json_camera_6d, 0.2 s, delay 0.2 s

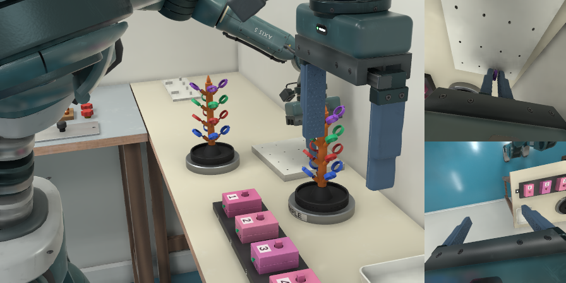R 117 5 488, 5 93 37, -27 -35 90, 110. L 229 29 1187, 13 98 13, 95 -16 28, 12. Base. Camera 515, -5 -93 -37
{"right": {"position": [0.117, 0.005, 0.488], "rotation": [-0.960, 0.145, -0.238, -0.274, -0.345, 0.898], "gripper": 0.110}, "left": {"position": [0.229, 0.029, 1.187], "rotation": [-0.295, -0.086, 0.952, 0.946, -0.164, 0.278], "gripper": 0.012}, "base": [0.000, 0.000, 0.000]}

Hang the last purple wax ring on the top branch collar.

{"right": {"position": [0.117, 0.005, 0.488], "rotation": [-0.960, 0.145, -0.238, -0.275, -0.345, 0.898], "gripper": 0.110}, "left": {"position": [0.228, 0.027, 1.186], "rotation": [-0.294, -0.086, 0.952, 0.947, -0.164, 0.278], "gripper": 0.000}, "base": [0.000, 0.000, 0.000]}
